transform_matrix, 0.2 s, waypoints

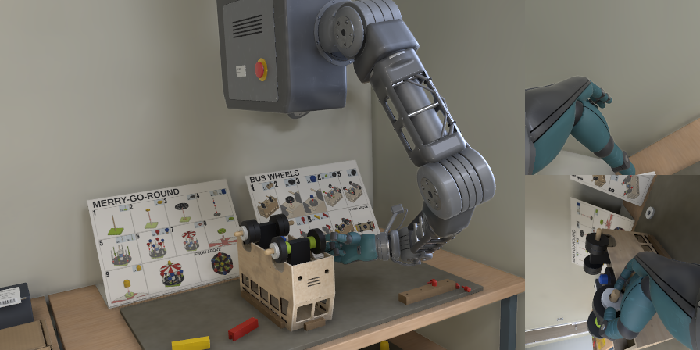R 37 -52 192, -95 12 27, -3 86 -50, 19, tips 17 24 106, 17 70 108, 7 44 65, -10 42 58. L 495 190 552, 0 0 -100, -100 0 0, 96, tips 15 12 123, 21 -106 124, 4 -106 125, -13 -107 122. Base. Camera -603 -1075 589, 43 88 -19, 89 -45 -6
right matrix: 0.300 -0.032 -0.953 0.037 0.488 0.864 0.125 -0.052 0.820 -0.503 0.275 0.192; gripper: 0.019; thumb: 0.017 0.024 0.106; index: 0.017 0.070 0.108; middle: 0.007 0.044 0.065; ring: -0.010 0.042 0.058
left matrix: 0.001 -1.000 0.000 0.495 -1.000 -0.001 0.000 0.190 0.000 0.000 -1.000 0.552; gripper: 0.096; thumb: 0.015 0.012 0.123; index: 0.021 -0.106 0.124; middle: 0.004 -0.106 0.125; ring: -0.013 -0.107 0.122
base: 0.000 0.000 0.000

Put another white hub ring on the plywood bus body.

right matrix: 0.300 -0.032 -0.953 0.037 0.488 0.864 0.125 -0.052 0.820 -0.502 0.275 0.192; gripper: 0.003; thumb: 0.017 0.027 0.105; index: 0.017 0.067 0.107
left matrix: 0.001 -1.000 -0.001 0.496 -1.000 -0.001 0.000 0.190 0.000 0.001 -1.000 0.552
